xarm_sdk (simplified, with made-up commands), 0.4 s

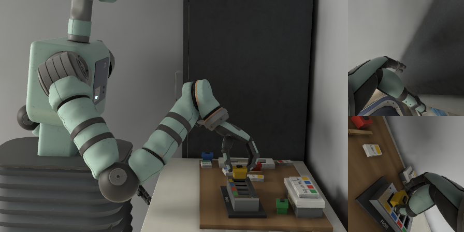R 498 -267 941, 5 -35 -94, 100 8 2, 28, tips 12 18 104, 19 58 105, 4 60 105. L 200 216 673, 63 -58 -51, -28 -79 54, 81, tips 13 10 103, 18 -89 104, 3 -89 105. Base. Camera 417 -1433 1301, -7 98 -20, 100 7 0
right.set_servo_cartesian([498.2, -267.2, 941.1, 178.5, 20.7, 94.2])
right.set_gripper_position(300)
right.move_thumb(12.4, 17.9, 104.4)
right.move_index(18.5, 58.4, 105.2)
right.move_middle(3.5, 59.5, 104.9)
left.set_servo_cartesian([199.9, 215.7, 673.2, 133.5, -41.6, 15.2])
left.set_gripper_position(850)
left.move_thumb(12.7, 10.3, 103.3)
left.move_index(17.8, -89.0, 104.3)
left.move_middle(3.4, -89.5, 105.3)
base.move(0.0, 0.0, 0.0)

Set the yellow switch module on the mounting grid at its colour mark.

right.set_servo_cartesian([499.1, -267.6, 936.8, 178.7, 20.7, 94.2])
right.set_gripper_position(145)
right.move_thumb(14.7, 42.1, 97.2)
right.move_index(17.5, 42.2, 100.3)
right.move_middle(3.6, 51.2, 102.2)
left.set_servo_cartesian([199.9, 215.9, 673.3, 133.5, -41.7, 15.2])
base.move(-0.1, -0.1, 0.0)
